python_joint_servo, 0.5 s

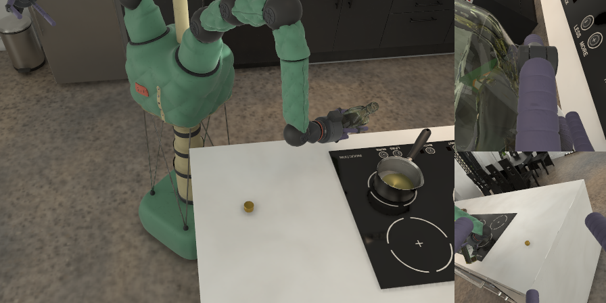R joints 1 -2 17 105 68 69 58, 468 -26 524, 16 97 -16, 99 -15 9, 102. L joints 74 31 10 104 85 -76 -51, -54 718 148, -88 38 -29, 48 70 -53, 85. Torso joints 369. Camera 984 1026 1100, -53 -43 -73, -62 78 -1
right.servo_j([0.024, -0.038, 0.298, 1.825, 1.184, 1.205, 1.015])
right.gripper.move(0.102)
left.servo_j([1.300, 0.533, 0.167, 1.814, 1.485, -1.327, -0.890])
left.gripper.move(0.085)
torso.move(0.369)

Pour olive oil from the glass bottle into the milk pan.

right.servo_j([0.023, -0.039, 0.298, 1.827, 1.184, 1.204, 1.014])
left.servo_j([1.058, 0.399, 0.235, 2.139, 1.282, -1.363, -0.381])
left.gripper.move(0.076)
